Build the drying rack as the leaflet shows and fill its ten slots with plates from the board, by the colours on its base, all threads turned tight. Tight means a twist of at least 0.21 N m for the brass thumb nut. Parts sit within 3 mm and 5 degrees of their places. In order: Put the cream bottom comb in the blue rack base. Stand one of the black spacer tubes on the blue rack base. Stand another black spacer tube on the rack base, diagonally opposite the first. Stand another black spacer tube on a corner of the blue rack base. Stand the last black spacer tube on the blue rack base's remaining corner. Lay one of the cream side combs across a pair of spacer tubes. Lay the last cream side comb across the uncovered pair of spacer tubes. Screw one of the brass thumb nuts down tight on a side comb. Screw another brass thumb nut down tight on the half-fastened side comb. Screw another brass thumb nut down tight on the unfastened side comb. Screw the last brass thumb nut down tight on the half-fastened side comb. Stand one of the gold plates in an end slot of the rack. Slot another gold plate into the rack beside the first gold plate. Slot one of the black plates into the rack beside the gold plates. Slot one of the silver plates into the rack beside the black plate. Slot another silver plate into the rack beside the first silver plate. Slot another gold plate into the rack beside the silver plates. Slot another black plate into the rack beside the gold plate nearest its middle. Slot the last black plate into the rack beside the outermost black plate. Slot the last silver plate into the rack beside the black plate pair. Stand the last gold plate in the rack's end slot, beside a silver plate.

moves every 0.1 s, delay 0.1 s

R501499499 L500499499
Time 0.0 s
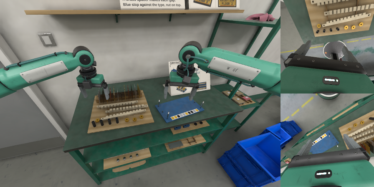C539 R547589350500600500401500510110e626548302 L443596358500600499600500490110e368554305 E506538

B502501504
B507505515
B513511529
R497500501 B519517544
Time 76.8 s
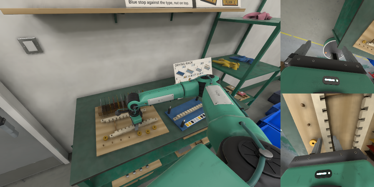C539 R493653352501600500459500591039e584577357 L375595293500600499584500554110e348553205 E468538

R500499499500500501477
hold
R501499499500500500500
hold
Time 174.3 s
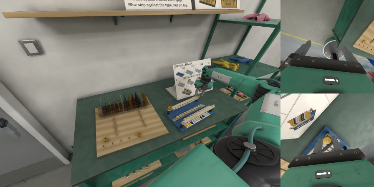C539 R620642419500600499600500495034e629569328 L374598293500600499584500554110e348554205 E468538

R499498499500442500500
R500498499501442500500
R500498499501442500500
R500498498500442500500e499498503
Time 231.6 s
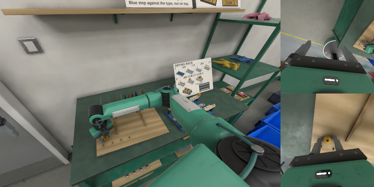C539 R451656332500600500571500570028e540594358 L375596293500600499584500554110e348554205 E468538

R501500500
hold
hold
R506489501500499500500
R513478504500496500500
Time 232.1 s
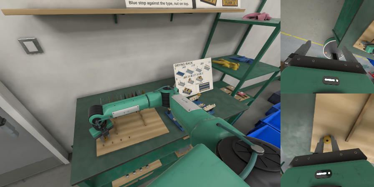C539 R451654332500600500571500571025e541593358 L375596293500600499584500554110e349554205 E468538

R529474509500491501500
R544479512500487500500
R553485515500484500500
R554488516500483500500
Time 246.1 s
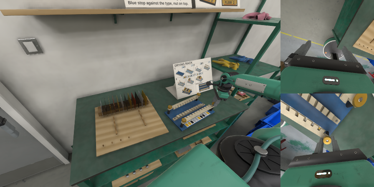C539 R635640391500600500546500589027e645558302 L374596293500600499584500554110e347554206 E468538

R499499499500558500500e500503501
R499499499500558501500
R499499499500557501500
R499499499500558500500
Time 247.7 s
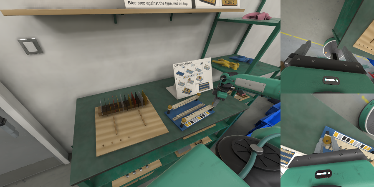C539 R635640391500600500439500421027e645556302 L374596293500600499584500554110e347554206 E468538

R499498499500535501507e500503501
R500499498500514500500
hold
R500499498500496500500
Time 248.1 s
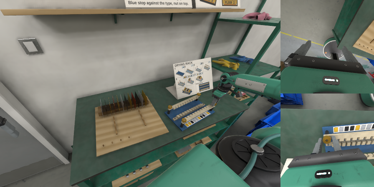C539 R635640391500600500417500444034e645557302 L374596293500600499584500554110e348554206 E468538

R500498499500477500500
R500498499500456500500
R500499499500445500500
R500499499501442500500
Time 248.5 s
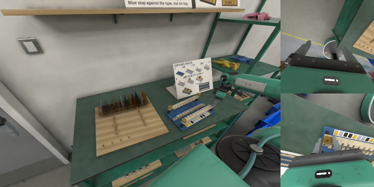C539 R635640391500600500456500410034e645556302 L374596293500600499584500554110e348554206 E468538

R500499499501442500500e500503501
R500498498501442500500
R499498499501442500500
R500499499501442499500
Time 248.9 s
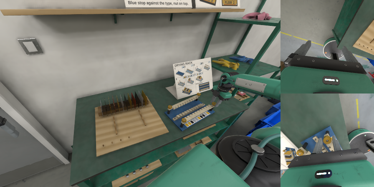C539 R635640391499600500537500407034e645557302 L374596293500600499584500554110e348554206 E468538

R499499499501442499500e500503501
R499499498501442500500
R500498499500443500500
R501498498500442500500
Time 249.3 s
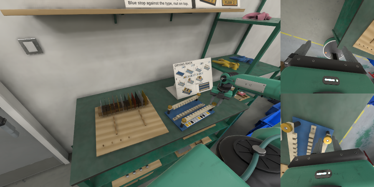C539 R635640391500600500593500464034e645557302 L374596293500600499584500554110e348554206 E468538

R499498499501442500500e500503501
R499499499501442500500
R500499499501442500500
R500499498501442500500
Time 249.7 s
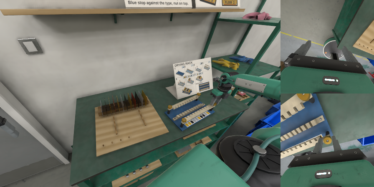C539 R635640391500600500593500536034e645558302 L374596293500600499584500554110e348554206 E468538

R500498499501442500500e500502501
R499498499501442500500
R500499499500442500500
R500499499500442500500
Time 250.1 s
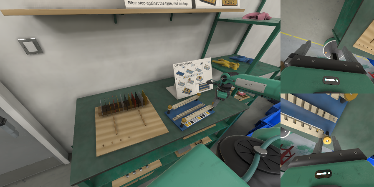C539 R635640391500600500526500597034e645558302 L374596293500600499584500554110e348554206 E468538

R500498499501443500500e500503501
R499498498501442500500
R500499498501442500500
R500499499501442499500
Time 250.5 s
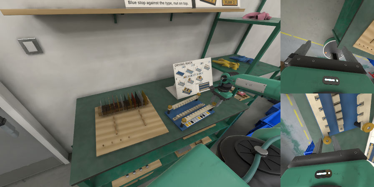C539 R635640391499600500446500584034e645558302 L374596293500600499584500554110e348554206 E468538

R500499499501443499500e500502501
R499498499500446500500
R500498499500465500500
R500499499500486500500
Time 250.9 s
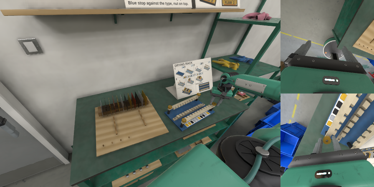C539 R635640391500600500404500529034e645558302 L374596293500600499584500554110e348554206 E468538

hold
R499499498500500500481
hold
hold
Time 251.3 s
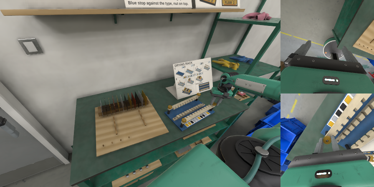C539 R635640391500600500404500527027e645558302 L374596293500600499584500554110e348554206 E468538

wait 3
R499498499500524500500
R499499499500547500500e500502500
R499499499500557500500
R499499499499557500500
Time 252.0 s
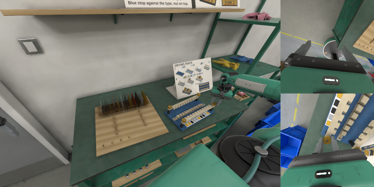C539 R635640391500600500423500564027e645559301 L374596293500600499584500554110e348554206 E468538

R499498499499558501500
R499498499500558500500e500501500
R499498499500558500500
R499498499500558500500
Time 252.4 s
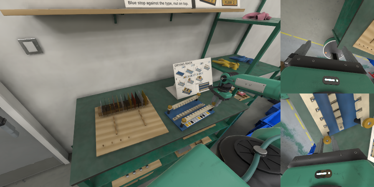C539 R635640391500600500496500600027e645558302 L374596293500600499584500554110e348554206 E468538

R499498499500558500500
R499498499500558500500
R499499499500558501500e500502501
R499499499500558501500
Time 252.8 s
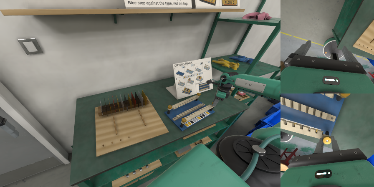C539 R635640391500600500571500571027e645557302 L374596293500600499584500554110e348554206 E468538

R499499499499558501500
R499499499499558500500
R499499498499558500500e500502500
R499499498500558500500
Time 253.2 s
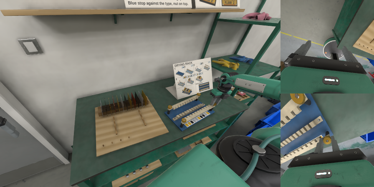C539 R635640391500600500600500495027e645558302 L374596293500600499584500554110e348554206 E468538

R499499498500558500500
R499498499500558500500
R499498499500558501500
R499498499499558501500e499502503
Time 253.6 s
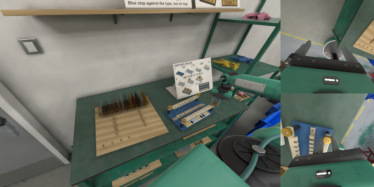C539 R635640391500600500564500423025e645557302 L374596293500600499584500554110e348554206 E468538

R499498499499558501500
R499498499500558500500
R499498499500558500500
R499498499499558500500e499502503
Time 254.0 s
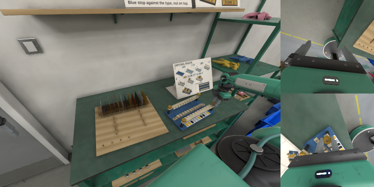C539 R635640391500600500496500400025e645556302 L374595293500600499584500554110e347554206 E468538

R499498499499558501500
R499498499499554501510
R499498499500535501509
R500498498500514500500
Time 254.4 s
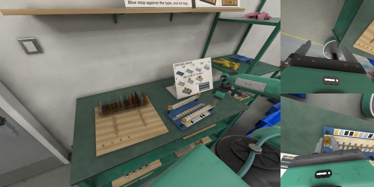C539 R635640391500600500420500440035e644556302 L374595293500600499584500554110e348554206 E468538

R501499498
R500499498500496500500
R500499499500477500500
R500499499500456500500e500504501
